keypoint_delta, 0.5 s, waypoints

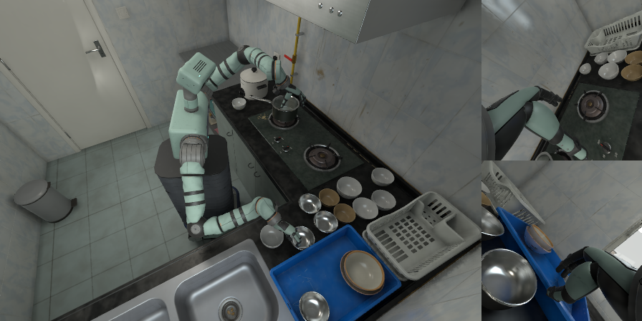R 178 960 346, 35 86 -37, 64 -50 -58, 28, tips 13 18 105, 18 60 106, 3 59 105. L 212 658 879, 0 100 0, -100 0 -5, 81, tips 13 10 103, 18 -89 104, 3 -90 105. Base. Camera 1061, -4 77 64, 100 5 0

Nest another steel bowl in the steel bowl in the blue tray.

R493520562503503515515501515t500500500i500500500m500500500 L500500500 B500500500
